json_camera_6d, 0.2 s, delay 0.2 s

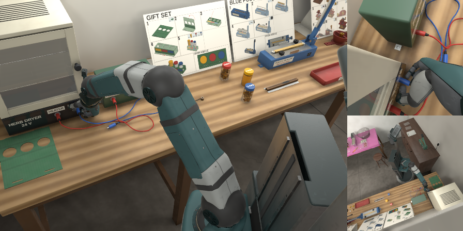R -376 -12 1151, -85 25 46, 52 37 77, 14, tips 16 27 106, 17 67 108, 6 44 66. Base. Camera 858, 6 -71 -70
{"arm": {"position": [-0.376, -0.012, 1.151], "rotation": [-0.021, -0.893, 0.449, 0.523, 0.373, 0.767], "gripper": 0.014, "thumb": [0.016, 0.027, 0.106], "index": [0.017, 0.067, 0.108], "middle": [0.006, 0.044, 0.066]}, "base": [0.000, 0.000, 0.000]}

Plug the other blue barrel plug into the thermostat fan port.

{"arm": {"position": [-0.373, -0.012, 1.149], "rotation": [-0.022, -0.893, 0.450, 0.521, 0.374, 0.767], "gripper": 0.015, "thumb": [0.017, 0.026, 0.106], "index": [0.017, 0.068, 0.108], "middle": [0.006, 0.043, 0.073]}, "base": [0.000, 0.000, 0.000]}
